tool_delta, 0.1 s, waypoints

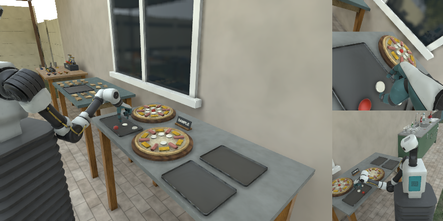R -279 531 1218, 0 100 0, 51 0 86, 30, tips 15 16 124, 15 78 126, 6 44 74, -10 40 66, -22 39 60. Base. Camera 585, 0 36 93, 100 0 0

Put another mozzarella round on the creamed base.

R500501517500500499498t500503500i500497500m500500498r500500500l500500500 B500500500
